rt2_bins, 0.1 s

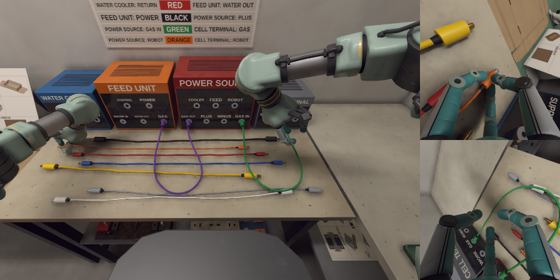R 498 -253 170, 0 -65 -76, 0 76 -65, 33, tips 0 -25 147, 21 12 147, -21 13 146. L 585 573 24, 0 68 -74, 1 74 68, 11, tips 0 11 144, 14 -6 146, -14 -6 146. Base. Head 0 45. Camera 109 2 528, 71 0 -71, 0 -100 0

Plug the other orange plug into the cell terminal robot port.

0 128 128 128 128 128 128 196 128 128 128 128 128 128 128 128 128 128 127 130 130 128 128 255 128 128 128 128 128 128 128 128 128 128 128 128 128 128
